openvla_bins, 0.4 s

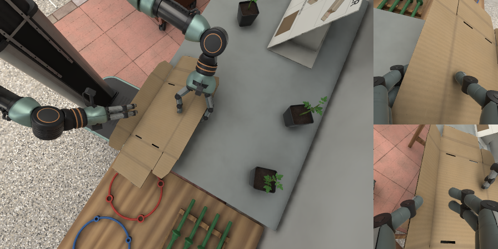R -204 -54 662, 69 -22 69, 72 8 -69, 39, tips 0 -29 145, 12 28 147, -12 28 147. L 15 -39 641, -26 79 56, -94 -33 3, 60, tips 0 39 145, 12 -37 146, -12 -38 147. Base. Camera 684, -1 -25 -97

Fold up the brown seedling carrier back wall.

132 128 118 126 127 123 81 128 128 128 128 128 128 128 128 128 128 128 128 128 128 128 122 128 128 128 128 128 128 128 128 128 128 128 128
